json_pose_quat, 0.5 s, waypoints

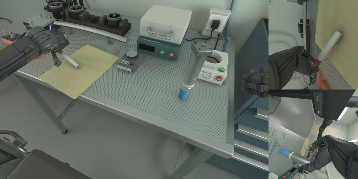R 438 -130 225, 56 61 -57, -74 67 -1, 62, tips 12 2 105, 18 77 106, 3 77 106, -10 78 102, -23 76 91. L 505 576 65, 12 70 -70, -99 17 0, 6, tips 13 -26 105, 13 -54 106, 6 -37 61, -9 -34 54, -18 -33 49. Camera 123 32 459, 59 26 -76, 41 -91 0
{"right": {"position": [0.438, -0.130, 0.225], "rotation": [0.427, -0.362, 0.808, 0.184], "gripper": 0.062, "thumb": [0.012, 0.002, 0.105], "index": [0.018, 0.077, 0.106], "middle": [0.003, 0.077, 0.106], "ring": [-0.010, 0.078, 0.102], "little": [-0.023, 0.076, 0.091]}, "left": {"position": [0.505, 0.576, 0.065], "rotation": [0.294, -0.596, 0.704, 0.250], "gripper": 0.006, "thumb": [0.013, -0.026, 0.105], "index": [0.013, -0.054, 0.106], "middle": [0.006, -0.037, 0.061], "ring": [-0.009, -0.034, 0.054], "little": [-0.018, -0.033, 0.049]}}

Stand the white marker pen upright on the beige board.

{"right": {"position": [0.438, -0.131, 0.224], "rotation": [0.428, -0.361, 0.808, 0.184], "middle": [0.004, 0.078, 0.106], "little": [-0.023, 0.078, 0.090]}, "left": {"position": [0.502, 0.509, 0.135], "rotation": [0.306, -0.561, 0.732, 0.236], "gripper": 0.004, "thumb": [0.013, -0.027, 0.105], "index": [0.013, -0.052, 0.106], "middle": [0.006, -0.037, 0.063], "ring": [-0.009, -0.034, 0.055], "little": [-0.017, -0.033, 0.049]}}
